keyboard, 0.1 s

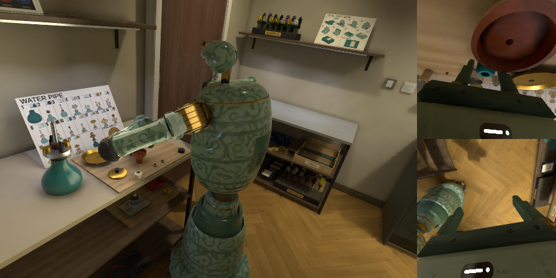R 327 542 1560, 0 100 0, 54 0 84, 110. L -323 668 1124, -35 88 32, -68 0 -73, 54. Base. Camera 716, 6 44 89, 99 -13 0

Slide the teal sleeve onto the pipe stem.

L> x40
